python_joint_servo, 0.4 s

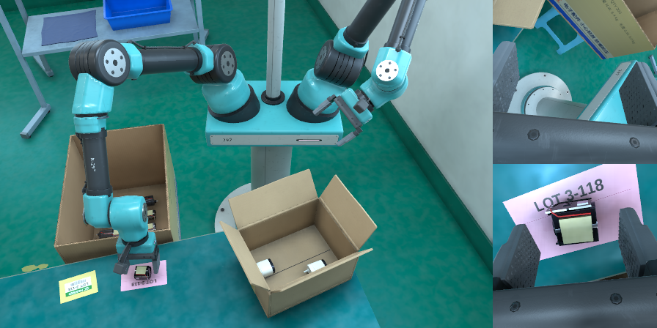R joints 22 45 95 148 -21 2, 649 -378 41, 27 1 -96, 3 -100 -1, 73. L joints -5 3 134 59 36 95, 382 134 317, 28 -77 -57, -71 -57 42, 94. Camera 1226 -61 1119, -66 -2 -75, -2 100 -2
right.servo_j([0.389, 0.779, 1.658, 2.580, -0.368, 0.029])
right.gripper.move(0.073)
left.servo_j([-0.093, 0.060, 2.335, 1.027, 0.622, 1.665])
left.gripper.move(0.094)

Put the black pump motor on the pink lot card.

right.servo_j([0.349, 0.633, 1.717, 2.572, -0.373, 0.040])
right.gripper.move(0.094)
